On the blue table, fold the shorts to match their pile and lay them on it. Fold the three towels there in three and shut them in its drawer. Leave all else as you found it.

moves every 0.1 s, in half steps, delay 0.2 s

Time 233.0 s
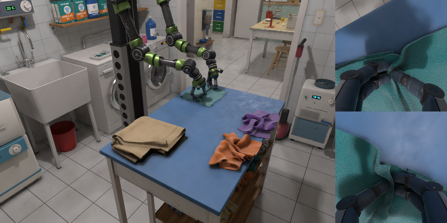C530 R546687617496600500400496507002t500491641i512511644m488509643e452615651 L575686657498600504543505410000t500508641i512490644m488493644e509614731

hold
Li500520490
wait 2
R492494499 L498498511
R490484500500500500500 L496488512499500498500
R488470501499500498500 L495472513
R487456502499500496500 L492458513495500496500
R485444506498500494500i500481491 L489446515494500495500t500478487
R480440509498500494500 L485442518494500495500m500517491
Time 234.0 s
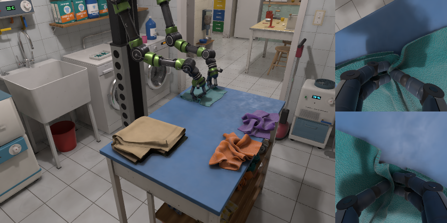C530 R545685617496600500400496507002t500491641i512511644m488509643e451615652 L575685657498600503543504410000t500507641i512490644m488493644e508615732

R475440513497498495500 L482442523494500495500
R471440518497498495500 L478442525497502495500
R466442521497496495500 L473444528497502495500
R461444525t500523487 L470446531499504496500
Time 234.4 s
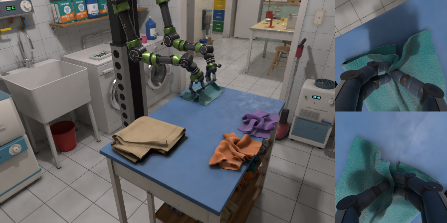C530 R543676619500600500400500507002t500491641i512511644m488509643e446617654 L573676659500600499543499410000t500507641i512490644m488493644e504617737

R456448528496496498500 L467450533499504496500
R455452529496496498500 L465454534499504496500
R453456530496496498500m500483492 L464458535498504494500
R451460532498496497500 L462462536
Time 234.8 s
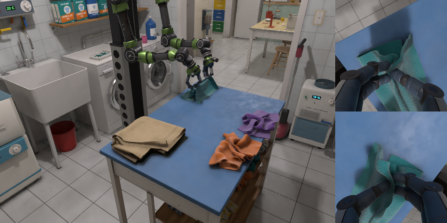C530 R538667623502600498400502505002t500491641i512511644m488509643e439619657 L568667663503600498541497409000t500507641i512490644m488494644e498618742

R450464533498496497500 L460466537499504496500
R448466534496496498500 L459468539499504496500
R450470533496496498500 L459472536
R453476530496496498500 L462476534498504497500
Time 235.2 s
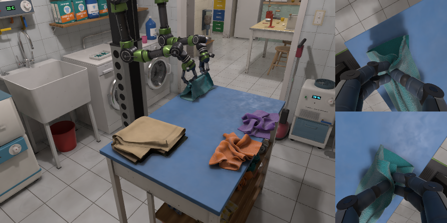C530 R531660629505600497400505503002t500491641i512511644m488508643e430620660 L562661668505600496539494408000t500508641i512490644m488494644e492619748

R461482525 L469482529
R468488517 L477488523
R480492509 L487492516
L494498512502500499500
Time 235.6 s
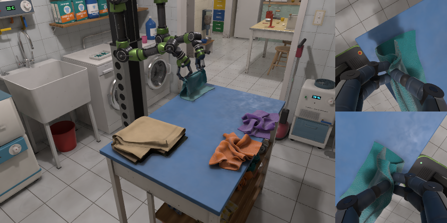C530 R523656634506600495400506501002t500491641i512511644m488508643e421620663 L555656673507600494537492407000t500508641i512490644m488494644e486620755

hold
L501498504
hold
hold
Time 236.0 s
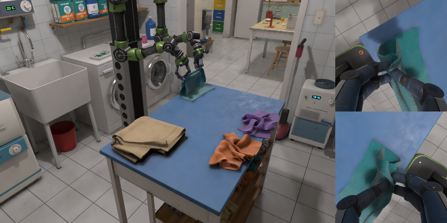C530 R522655635506600495400506501002t500491641i512511644m488508643e420620664 L553656675506600494537492407000t500508641i512490644m488494644e485620756

hold
hold
hold
hold
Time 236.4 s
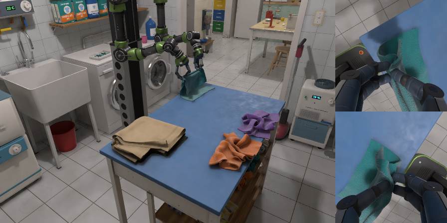C530 R522655635506600495400506501002t500491641i512511644m488508643e420620664 L553656674506600495537493407000t500508641i512490644m488494644e485620755

hold
hold
hold
hold
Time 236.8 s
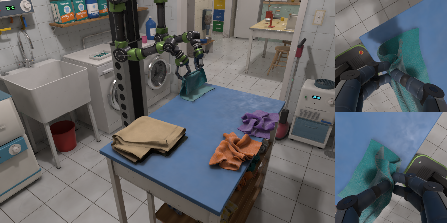C530 R522655635506600495400506501002t500491641i512511644m488508643e420620664 L553656674506600495537493407000t500508641i512490644m488494644e485620755

hold
hold
hold
hold
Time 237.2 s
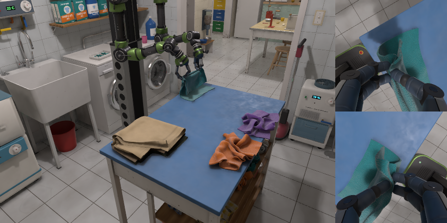C530 R522655635506600495400506501002t500491641i512511644m488508644e420620664 L553656674506600495537493407000t500508641i512490644m488494644e485620755

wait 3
R494498499501498502500 L499500506503500500500
R491498501503498505500 L497500507505500504500
R490500502507498510500 L496500508509500509500
R487500502509498516500i500481491 L495500511511500512500
R485500503511498519500 L494500512513500518500
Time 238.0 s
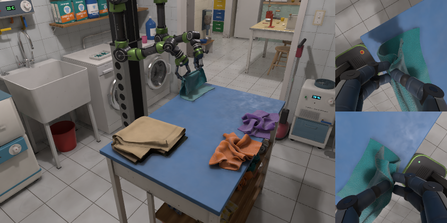C530 R521656636504600497400504500001t500491641i512511644m488508644e421620664 L553656675504600496537495407000t500508641i512490644m488494644e486620755

R483500504512496521500 L492500513514500520500
R483502507515496521500 L491500511515500521500
R483502507515496521500 L492502513517500520500
R481506508516498523500 L494504512517500520500
